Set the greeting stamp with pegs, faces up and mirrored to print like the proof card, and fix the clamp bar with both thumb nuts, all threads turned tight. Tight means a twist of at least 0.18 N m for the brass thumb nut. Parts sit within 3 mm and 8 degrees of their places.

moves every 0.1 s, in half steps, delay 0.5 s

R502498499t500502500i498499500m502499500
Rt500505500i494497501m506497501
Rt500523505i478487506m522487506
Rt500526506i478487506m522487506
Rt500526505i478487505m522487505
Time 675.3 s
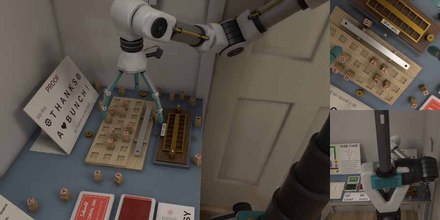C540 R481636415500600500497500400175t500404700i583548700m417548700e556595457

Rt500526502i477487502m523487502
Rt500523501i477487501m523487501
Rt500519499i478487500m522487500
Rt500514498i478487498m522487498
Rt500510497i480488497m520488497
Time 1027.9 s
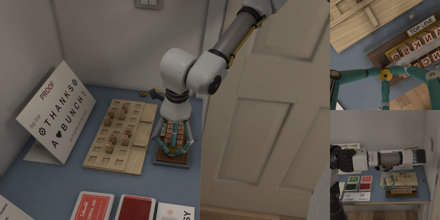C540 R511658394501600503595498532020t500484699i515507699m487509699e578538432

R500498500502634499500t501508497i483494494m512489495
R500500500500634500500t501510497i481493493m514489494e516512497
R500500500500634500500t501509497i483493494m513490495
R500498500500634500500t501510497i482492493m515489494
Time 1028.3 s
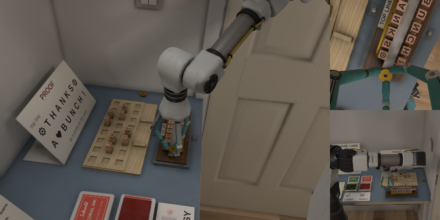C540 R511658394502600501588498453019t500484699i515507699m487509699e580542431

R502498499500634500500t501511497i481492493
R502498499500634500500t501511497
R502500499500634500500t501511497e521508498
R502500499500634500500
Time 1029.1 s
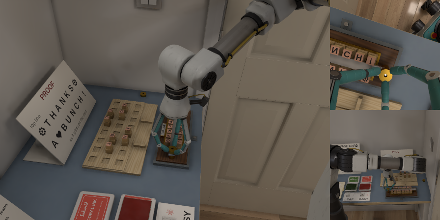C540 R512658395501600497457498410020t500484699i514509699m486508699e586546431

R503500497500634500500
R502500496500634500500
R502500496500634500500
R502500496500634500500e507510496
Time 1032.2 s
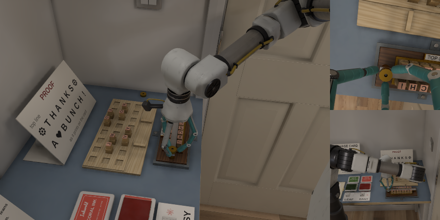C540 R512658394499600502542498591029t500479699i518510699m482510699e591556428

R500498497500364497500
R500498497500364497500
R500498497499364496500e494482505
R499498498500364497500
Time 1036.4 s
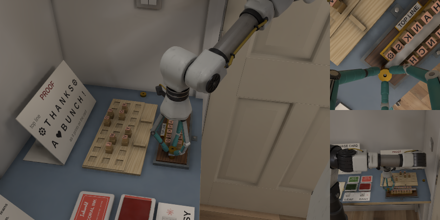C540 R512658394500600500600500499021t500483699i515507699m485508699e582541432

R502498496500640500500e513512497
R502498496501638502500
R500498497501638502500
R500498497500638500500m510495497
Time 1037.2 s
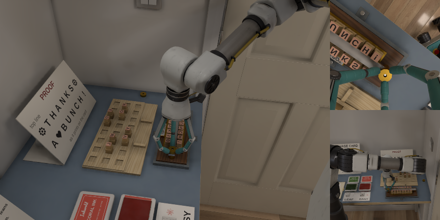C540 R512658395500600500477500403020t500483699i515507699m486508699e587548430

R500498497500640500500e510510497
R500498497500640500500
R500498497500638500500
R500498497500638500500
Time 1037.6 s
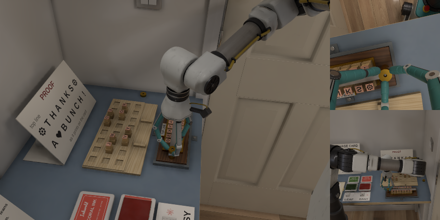C540 R512658395500600500418500443020t500484699i515507699m486508699e588549430

R500498497502638499500
R500498497502640499500e510510497
R500498497500638500500
R499498498501638502500
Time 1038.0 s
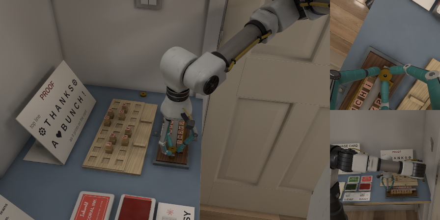C540 R512658394500600500406500534020t500484699i515507699m486508699e590553429

R500498497501638502500e512510495
R500498497500636500500
R500498497500616500500
R502498499500590500500
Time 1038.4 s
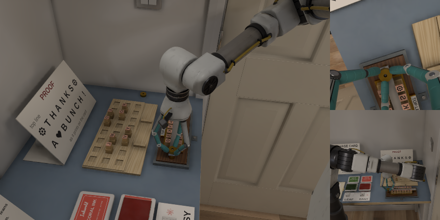C540 R512658394501600500453500588020t500484699i515507699m486508699e590555428

R502498499502552499500
R502498499502524499500t500505498i491496497m506497498
hold
hold
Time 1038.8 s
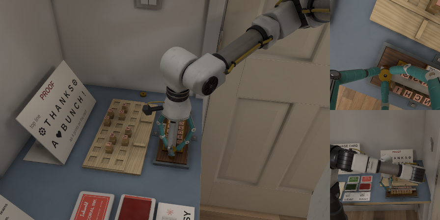C540 R512658394500600499533501594020t500484699i515508699m486508699e592557427

hold
Rt500505499i494498498m505498499
Rt500502500i498499500m502499500
Rt500499500i501500500m499500500
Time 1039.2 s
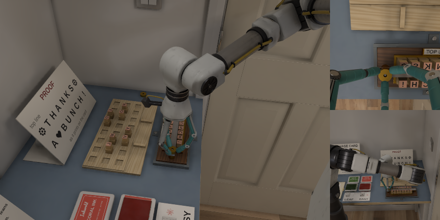C540 R512658394500600500561500579021t500483699i515507699m485508699e592559427

Rt500499500i501501500m499501500
Rt500498500i501501500m498501500
Ri501501500m498501500
Rt500499500i501501500
hold
R500498497500496500500
R500494497500478500500i502501500m499501500
R500488497500452500500t500499500i501502500
R500488497500414500500i501502500m499501500e501480507
R500490497498386501500e498478507
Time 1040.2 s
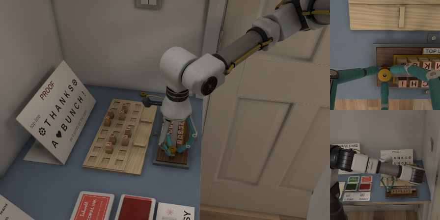C540 R512658395500600500561500579026t500480699i517508699m483509699e592559427

R500494497498370501500t500499500e498478507
R500494497500364500500
R500496497500362500500m500501500
R500496497500362500500
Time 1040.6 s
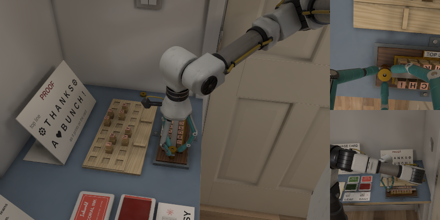C540 R512658395500600500546500589029t500479699i519510699m482510699e592557427

R500498497500362500500e497482505
R500498497500362500500
R500498497500360500500
R502498496500360500500
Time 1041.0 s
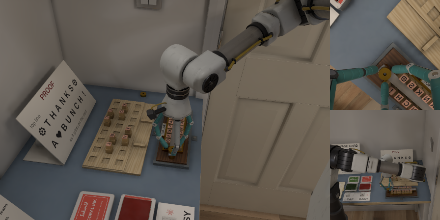C540 R512657395500600500470500595030t500478699i519511699m481510699e591555428

R500498497500362500500e497480505
R500498497500362500500
R500496497500362500500
R500498497500362500500
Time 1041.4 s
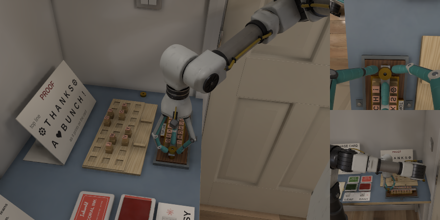C540 R512657395500600500414500551031t500478699i519511699m482511699e590553429

R500498497500362500500
R502498499500362500500e495482504
R500498497500362500500
R500496497500362500500
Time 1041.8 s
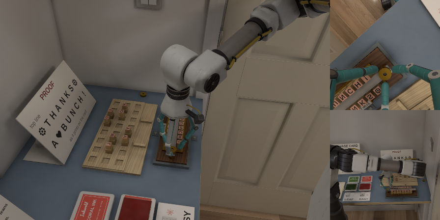C540 R511657395500600500405500469031t500478699i519511699m482511699e589550430

R502498496500362500500
R502498496500360500500
R500498497500360500500e495482504
R500498497500362500500
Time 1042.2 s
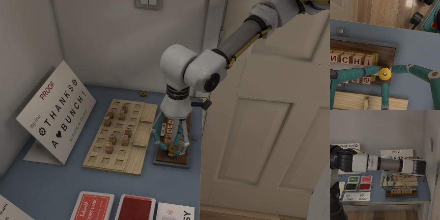C540 R512657395500600500469500405031t500478699i519511699m482511699e587547430

R500496497501362502500
R500496497500362500500e495480504
R503498497500362500500
R500498497500366500500
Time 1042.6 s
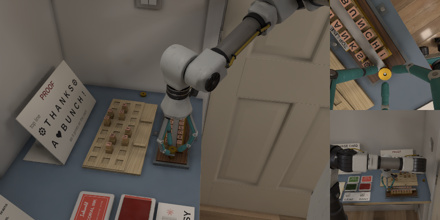C540 R512657394500600500551500414031t500478699i519511699m482511699e586545431

R500504497500384500500
R500508497500410500500e491488502
R502508499500448500500
R500504497500476500500
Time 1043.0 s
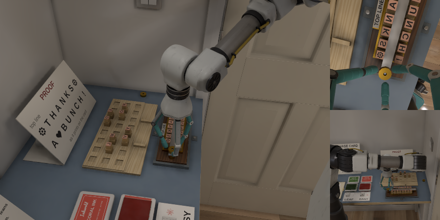C540 R512657394500600500596500471031t500478699i519511699m482511699e584543431

R500500497
hold
hold
Rt500502500i498499500m502498500
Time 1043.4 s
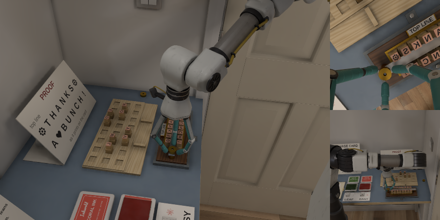C540 R512658394500600500591500541031t500478699i519511699m482511699e582541432

R502496499501500502500t500504500i496498500m504497500
hold
R502496499501504502500t500504500i496498500m504498500
R500496497500524500500t500504500i496497500m505498500
R500498497500550500500t500499500i499500500m501500500
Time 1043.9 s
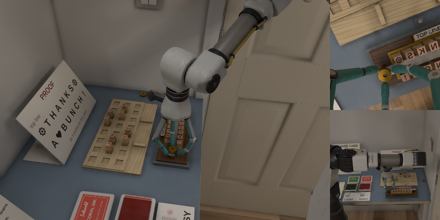C540 R512658394500600500586500550030t500479699i518511699m482511699e581540432

R500498497500586500500t500503499i494497498m506496498
R500498497500614500500t500507497i489495495m510492495
R500498497500630500500t500509497i490495496m510490495
R500498497500636500500m509490496e514510498
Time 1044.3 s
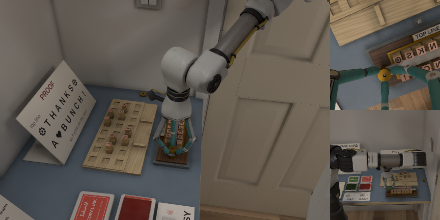C540 R512658395500600500587500549023t500482699i515509700m485509700e582540432

R500496497501638502500
R499496498503638500500i491495497m509490496
R499496498502638499500t500508497i490494496m510489495
R499496498500638500500
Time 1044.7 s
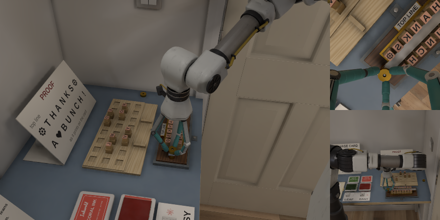C540 R512658395500600500600500498020t500483699i513508699m487510699e583542431

R499496498500640500500t500508498m510488495
R499496498501640502500e513512497
R499496498502640499500
R500496500500638500500
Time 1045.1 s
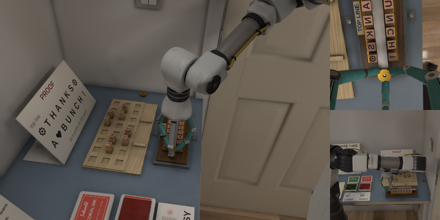C540 R512658394500600500566500425020t500483699i513508699m486509699e585545431

R500496500500638500500
R500496500500638500500e513508497
R502496499502638499500
R502496499502638499500
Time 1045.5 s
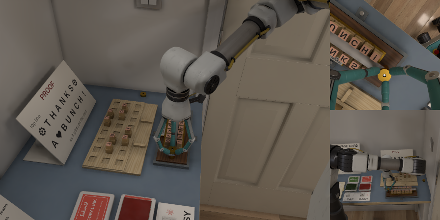C540 R512658394500600500487500401020t500483699i513508699m486509699e587548430

R502496499502640499500
R503496500500640500500t500509497m509488495e513508497
R502496499501640502500
R502496499501638502500
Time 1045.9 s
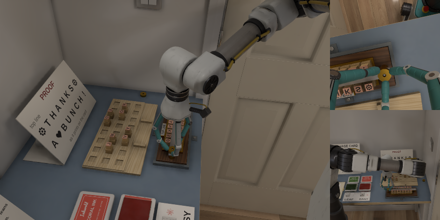C540 R511658394500600499412500452020t500483699i513508699m486509699e588551429

R502496499500638500500
R503496497500638500500i491495497m509489496e512508495
R502496496500638500500
R502496496502638499500
